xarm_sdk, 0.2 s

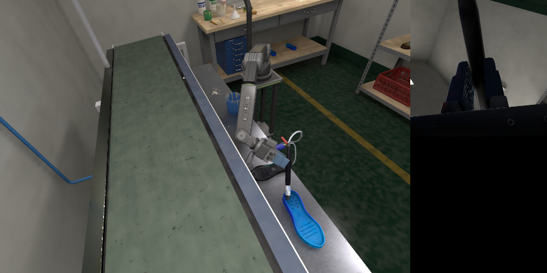R 229 622 146, -59 74 -33, -49 -65 -58, 16. Camera 566 1029 802, -11 -71 -70, -95 29 -14
arm.set_servo_cartesian([228.5, 621.8, 145.6, -119.5, 48.3, 15.8])
arm.set_gripper_position(147)

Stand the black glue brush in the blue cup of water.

arm.set_servo_cartesian([236.3, 590.9, 145.2, -118.7, 48.5, 12.5])
arm.set_gripper_position(0)
